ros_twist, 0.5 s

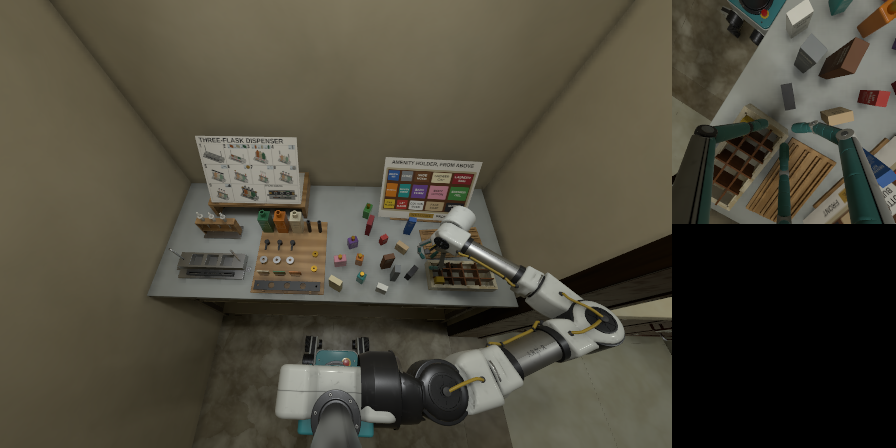R 456 -365 132, -1 1 -100, 99 11 -1, 36, tips 0 -34 199, 17 10 200, -17 10 199. Base. Camera 51 -9 1100, 50 2 -87, 3 -100 -1

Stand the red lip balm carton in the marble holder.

twist: {linear: {x: 0.176, y: 0.201, z: -0.014}, angular: {x: 0.00, y: -0.01, z: 0.57}}
gripper: {position: 0.036}
thumb: {thumb_x: 0.000, thumb_y: 0.000, thumb_z: 0.000}
index: {index_x: 0.000, index_y: 0.000, index_z: 0.000}
middle: {middle_x: 0.000, middle_y: 0.000, middle_z: 0.000}
cmd_vel: {linear: {x: 0.000, y: 0.000}, angular: {z: 0.000}}
